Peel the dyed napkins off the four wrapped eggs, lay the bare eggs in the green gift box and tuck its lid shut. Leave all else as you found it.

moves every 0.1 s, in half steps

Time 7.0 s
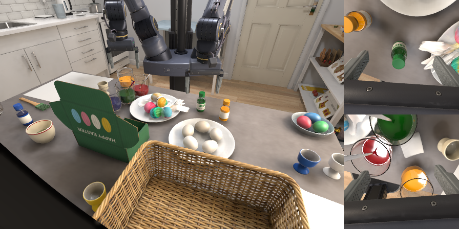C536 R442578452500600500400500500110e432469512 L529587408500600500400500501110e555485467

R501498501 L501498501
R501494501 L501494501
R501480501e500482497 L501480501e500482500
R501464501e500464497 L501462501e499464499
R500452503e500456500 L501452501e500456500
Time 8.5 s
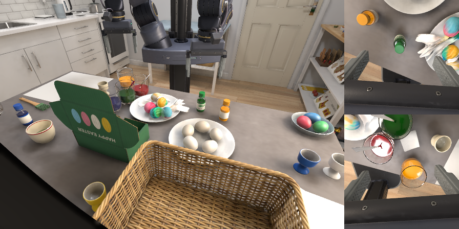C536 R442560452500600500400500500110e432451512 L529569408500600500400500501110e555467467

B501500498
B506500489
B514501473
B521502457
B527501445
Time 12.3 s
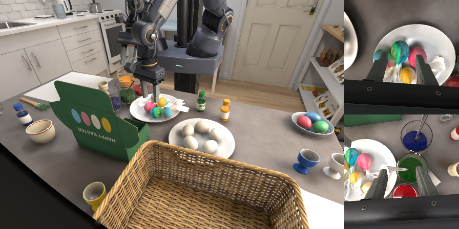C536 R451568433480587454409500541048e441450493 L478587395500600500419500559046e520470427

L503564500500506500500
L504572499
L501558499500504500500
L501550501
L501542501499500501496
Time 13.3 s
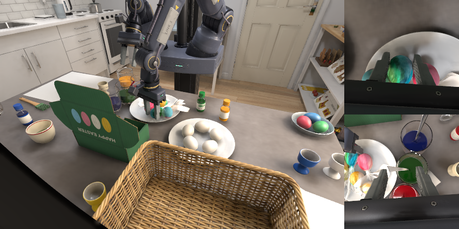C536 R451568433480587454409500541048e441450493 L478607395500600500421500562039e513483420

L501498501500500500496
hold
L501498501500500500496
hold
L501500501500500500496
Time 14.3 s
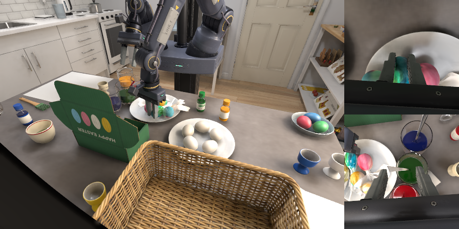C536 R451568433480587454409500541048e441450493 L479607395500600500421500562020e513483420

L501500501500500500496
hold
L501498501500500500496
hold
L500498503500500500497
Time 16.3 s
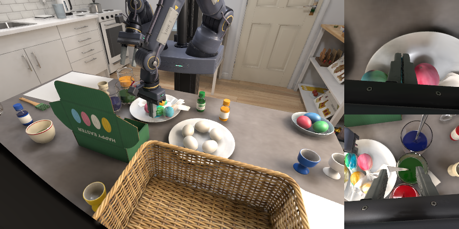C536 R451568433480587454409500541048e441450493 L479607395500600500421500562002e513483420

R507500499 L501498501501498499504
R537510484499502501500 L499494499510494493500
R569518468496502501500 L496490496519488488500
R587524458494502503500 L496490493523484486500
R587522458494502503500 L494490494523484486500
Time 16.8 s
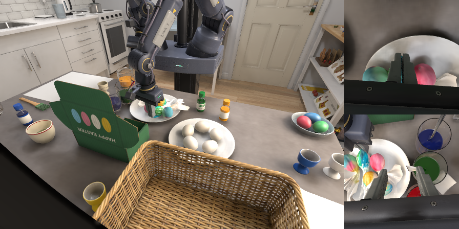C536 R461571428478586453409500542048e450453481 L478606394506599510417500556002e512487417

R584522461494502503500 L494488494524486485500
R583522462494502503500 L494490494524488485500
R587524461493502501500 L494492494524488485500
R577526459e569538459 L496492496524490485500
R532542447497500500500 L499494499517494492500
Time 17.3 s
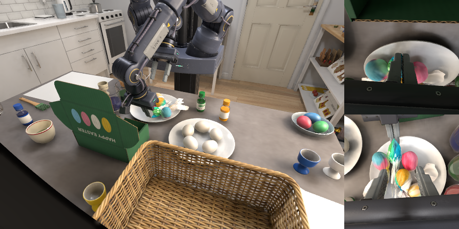C536 R484578416475582449410500544048e469462467 L476604392517593533411500546002e509499412

R487560435 L500498500
R465572431
R462572434
R469564444
R476552457
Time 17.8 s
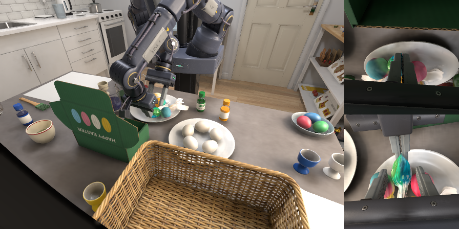C536 R480597397475582449410500544048e472477451 L476603391518591538410500544002e509501411

R478550463
R481548468500500500494
R488528481
R496508496
hold
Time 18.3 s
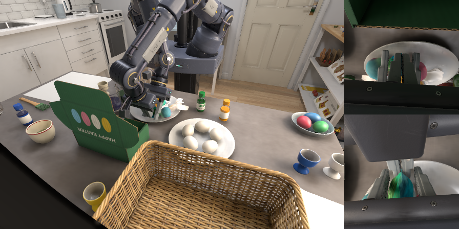C536 R476606390475582449410500544042e471486445 L476603391518591538410500544002e509501411

R500498503499500501494
hold
R499498501500500500494
hold
R500498503500500500497
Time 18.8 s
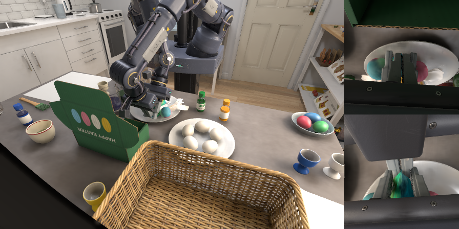C536 R476606390474582449410500544030e471486445 L476603391518591538410500544002e509501411

hold
hold
hold
hold
hold
L499494496497500500500
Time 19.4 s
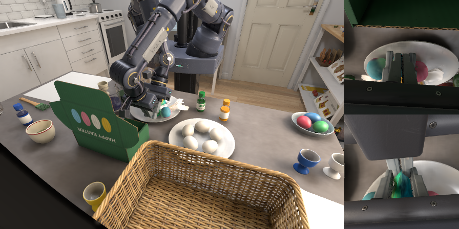C536 R476606390474582449410500544027e471486445 L476603391518591538410500544002e509501411

L495488489496500501500
L493486487496500501500
L493486487496500501500
R501502504500500500503 L492486486494500503500
R501502504500500500497 L490484484494500503500
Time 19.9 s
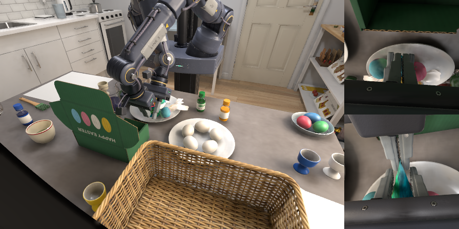C536 R476606390474582449410500544027e471486445 L474601388517592534410500544002e509500412

L491482481490500504500
R501500504501500499494 L491480479486500508500
L489478477483500511500
L488478476481500509500
L484474471477500511500
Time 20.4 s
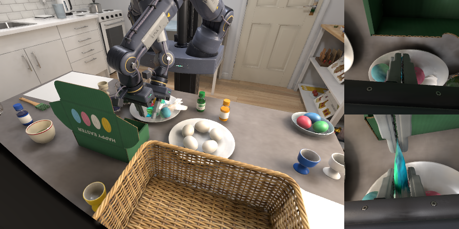C536 R476606390474582449410500544021e471486445 L472596382510597521410500544002e511494414

L481466463471500513500
L485460461470500515500
R503502506 L492454460470498515500
L508450468477498511500
L523446475484500507500
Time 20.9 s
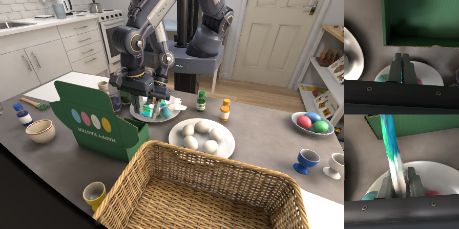C536 R476606390475582449410500544021e471486445 L471586373499600498410500544002e515482419

L532444481490500504500
L534444484491500503500
L534444484491500503500
L534448487493500504500
L534448487493500504500
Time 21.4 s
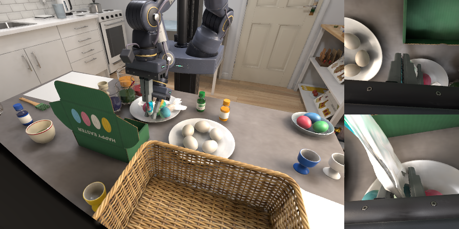C536 R476606391475582449410500544021e471486445 L480571368495599490410500544002e525471423

L531452487493500504500
L520470492
L507490499
hold
hold
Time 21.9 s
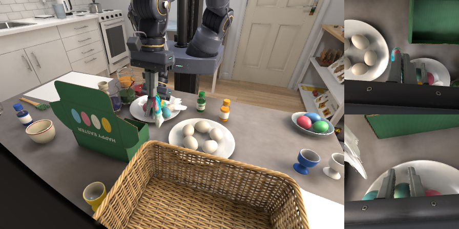C536 R476606390475582449410500544021e471486445 L483566366494599488410500544002e530467425

hold
hold
hold
L498498504
hold
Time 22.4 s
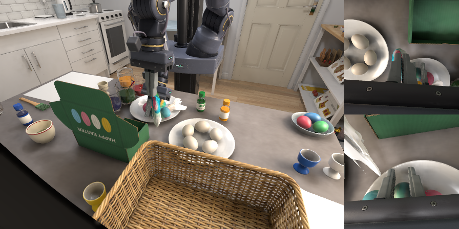C536 R476606390475582449410500544021e471486445 L483566366494599488410500544002e530467425

hold
hold
hold
hold
hold
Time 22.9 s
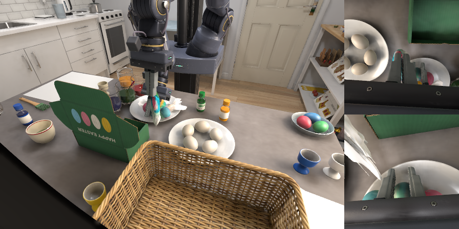C536 R476606390475582449410500544021e471486445 L483566366494599488410500544002e530467426

hold
hold
hold
hold
hold
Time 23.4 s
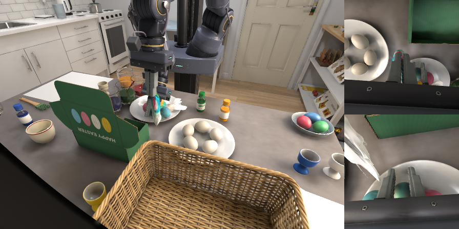C536 R476606390475582449410500544021e471486445 L483566366494599488410500544002e530467426

hold
hold
hold
hold
hold
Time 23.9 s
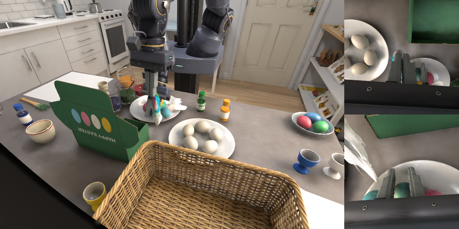C536 R476606390475582449410500544021e471486445 L483566366494599488410500544002e530467426

hold
hold
hold
hold
hold
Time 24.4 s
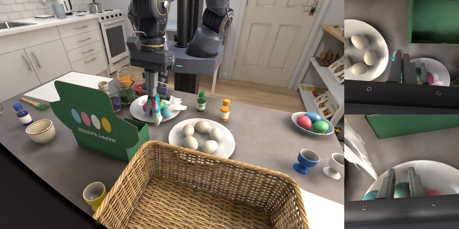C536 R476606390475582449410500544021e471486445 L483566366494599488410500544002e530467426

hold
hold
hold
hold
hold
hold
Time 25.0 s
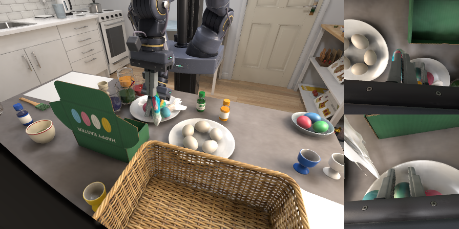C536 R476606390475582449410500544021e471486445 L483566366494599488410500544002e530467426

hold
hold
hold
R499498501501500499504 L539478509497490500500
R499498501506502497508 L579458516496480501500
R500496503507504496500 L597450518496474501500
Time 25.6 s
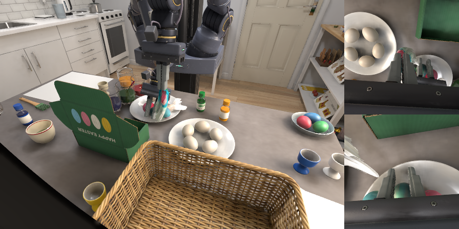C536 R476606390475584452411500545022e470486445 L494560368494599485406500535002e535462430

R501498501507502496511 L599458516497474500500
R499498501509502495500 L600468515499478499500
R498498504509504495504 L603480512500480500500
R500498503507504496500 L604490508500482500500
R499498501507504496503 L609496507500482500500
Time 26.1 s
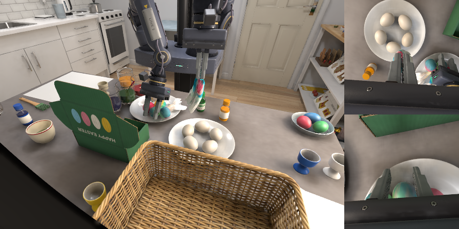C536 R476606391477588459412500548039e466486445 L523555371497598483401500516002e552454440

R499498501507504496500 L606500507500484500500
R500498503507504496504 L607502505500484500500
R497498503507502496500 L606502507500482497500
R497498503507502496500 L603502507500482497500
R497498503509504495500 L603510507500484500500
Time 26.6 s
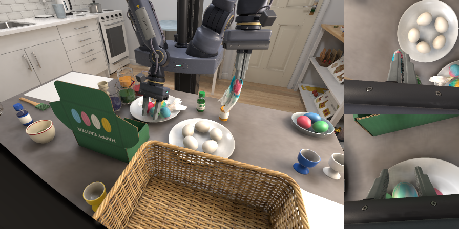C536 R476606391480592466414500551043e460487444 L552556372500598483400500500002e563453445

R500498503507504493503 L602522505500486500500
R497500503506504494500 L598538504
R497500503507502496500 L589550503
R496500504507504496500 L583562503
R497498503507504496503 L571568502
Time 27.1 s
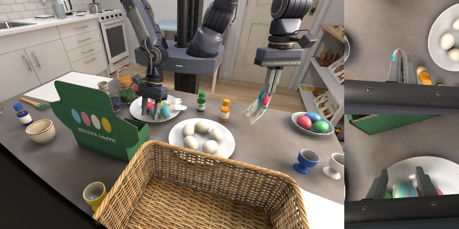C536 R475606391483595473416500554049e454488443 L577569372501599483400500495002e569456440

R497500503507504496500 L547574494
R497500503507504493500 L522580485
R496500504506504494500 L500580480
R496498504507502496503 L492582480
R498498504507502496500 L489582477
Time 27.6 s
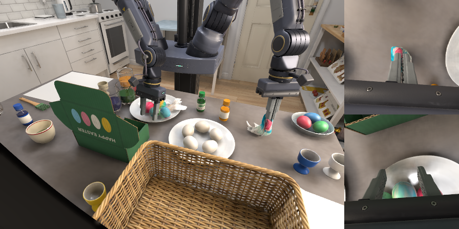C536 R474606391487597480417500556052e448490442 L581592367501599483400500495002e571469424

R497500503507504496500 L489576480
L492546488
R497498503501500499500 L497514497
R500496503
hold
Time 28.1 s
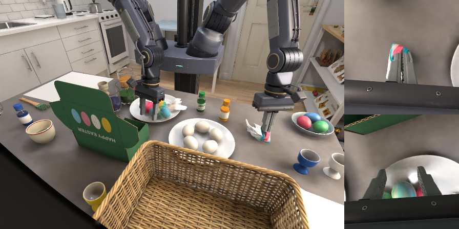C536 R474606391488598483418500557052e446491442 L580601365501598483400500495002e571477416

hold
hold
L499496501
R497500503
hold
L499498501
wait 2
